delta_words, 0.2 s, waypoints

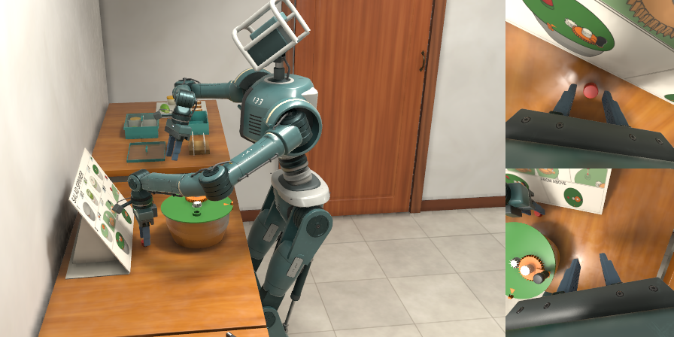R -289 786 1985, -25 95 -16, -55 0 84, 37. L -355 976 1719, 1 100 0, -37 0 93, 48. Base. Camera 1007, 0 39 92, 100 0 0

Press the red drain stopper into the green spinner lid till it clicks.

R right 0 L down 9 tipaway 0 B500500500
